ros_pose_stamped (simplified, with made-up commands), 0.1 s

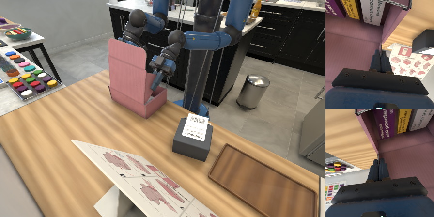R 540 -99 951, 63 -2 -78, 5 100 1, 6. L 539 99 935, 80 6 -60, -8 100 -1, 6. Base. Camera 926 447 1293, -59 -44 -68, -62 79 2
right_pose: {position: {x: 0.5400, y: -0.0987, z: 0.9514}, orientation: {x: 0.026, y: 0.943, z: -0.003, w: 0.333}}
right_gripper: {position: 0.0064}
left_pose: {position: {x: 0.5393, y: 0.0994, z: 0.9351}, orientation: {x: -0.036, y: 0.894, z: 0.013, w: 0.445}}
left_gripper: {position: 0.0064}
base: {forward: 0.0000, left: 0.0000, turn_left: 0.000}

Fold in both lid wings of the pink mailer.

right_pose: {position: {x: 0.5288, y: -0.0987, z: 0.9413}, orientation: {x: 0.029, y: 0.915, z: 0.000, w: 0.403}}
right_gripper: {position: 0.0000}
left_pose: {position: {x: 0.5312, y: 0.0985, z: 0.9246}, orientation: {x: -0.039, y: 0.859, z: 0.015, w: 0.511}}
left_gripper: {position: 0.0001}
base: {forward: -0.0001, left: -0.0001, turn_left: 0.000}
